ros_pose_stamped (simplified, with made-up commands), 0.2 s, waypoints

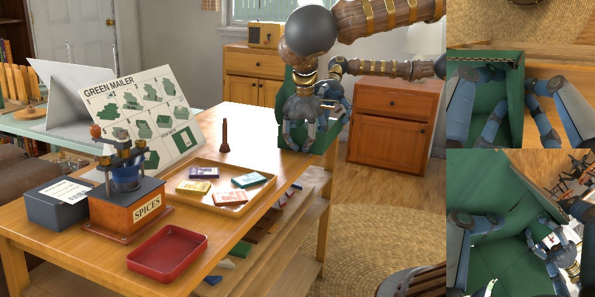R 602 -159 57, -5 84 -55, -4 55 84, 120, tips 0 -50 178, 85 -1 177, 0 90 179, -90 0 178. L 590 61 27, 0 -11 -99, -74 67 -8, 47, tips 0 21 180, 46 0 179, 0 -46 179, -22 0 179. Base. Camera 165 1340 537, 46 -81 -37, -87 -50 0
right_pose: {position: {x: 0.6018, y: -0.1595, z: 0.0572}, orientation: {x: 0.028, y: -0.879, z: -0.476, w: 0.014}}
right_gripper: {position: 0.1202}
right_thumb: {thumb_x: 0.0000, thumb_y: -0.0496, thumb_z: 0.1782}
right_index: {index_x: 0.0852, index_y: -0.0005, index_z: 0.1774}
right_middle: {middle_x: -0.0002, middle_y: 0.0902, middle_z: 0.1789}
right_ring: {ring_x: -0.0903, ring_y: -0.0001, ring_z: 0.1781}
left_pose: {position: {x: 0.5898, y: 0.0614, z: 0.0268}, orientation: {x: 0.401, y: -0.914, z: 0.051, w: 0.021}}
left_gripper: {position: 0.0467}
left_thumb: {thumb_x: 0.0000, thumb_y: 0.0206, thumb_z: 0.1797}
left_index: {index_x: 0.0458, index_y: -0.0004, index_z: 0.1790}
left_middle: {middle_x: 0.0004, middle_y: -0.0457, middle_z: 0.1792}
left_ring: {ring_x: -0.0223, ring_y: 0.0000, ring_z: 0.1793}
base: {forward: 0.0000, left: 0.0000, turn_left: 0.000}

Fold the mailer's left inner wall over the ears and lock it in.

right_pose: {position: {x: 0.6013, y: -0.1595, z: 0.0534}, orientation: {x: 0.027, y: -0.878, z: -0.478, w: 0.016}}
right_gripper: {position: 0.1341}
right_thumb: {thumb_x: 0.0000, thumb_y: -0.0639, thumb_z: 0.1808}
right_index: {index_x: 0.0828, index_y: 0.0001, index_z: 0.1775}
right_middle: {middle_x: -0.0002, middle_y: 0.0899, middle_z: 0.1790}
right_ring: {ring_x: -0.0848, ring_y: 0.0001, ring_z: 0.1787}
left_pose: {position: {x: 0.5897, y: 0.0620, z: 0.0271}, orientation: {x: 0.400, y: -0.913, z: 0.075, w: 0.030}}
left_gripper: {position: 0.0449}
left_thumb: {thumb_x: 0.0000, thumb_y: 0.0199, thumb_z: 0.1792}
left_index: {index_x: 0.0442, index_y: -0.0001, index_z: 0.1786}
left_middle: {middle_x: -0.0004, middle_y: -0.0450, middle_z: 0.1789}
left_ring: {ring_x: -0.0163, ring_y: 0.0000, ring_z: 0.1793}
base: {forward: 0.0001, left: 0.0002, turn_left: 0.000}
